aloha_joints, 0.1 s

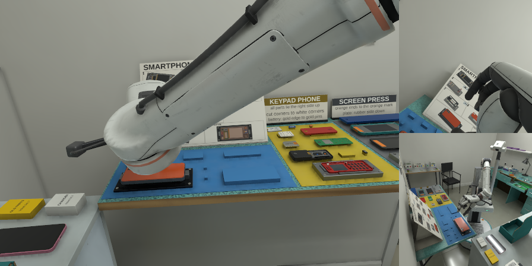R joints 4 -6 130 -123 62 109, 602 -233 153, 40 -57 -72, 43 -57 70, 42, tips 21 23 172, 21 110 172, 9 62 105, -14 57 94, -30 56 84. Torso joints 421. Camera 199 216 378, 47 -79 -39, -87 -48 -6
[0.062, -0.102, 2.267, -2.148, 1.079, 1.902, 0.30, 0.021, 0.023, 0.172, 0.021, 0.110, 0.172, 0.009, 0.062, 0.105, -0.014, 0.057, 0.094, -0.030, 0.056, 0.084, 0.421]

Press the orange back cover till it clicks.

[0.053, -0.102, 2.276, -2.174, 1.108, 1.916, 0.31, 0.021, 0.023, 0.172, 0.022, 0.110, 0.172, 0.009, 0.061, 0.104, -0.014, 0.057, 0.094, -0.030, 0.056, 0.084, 0.421]
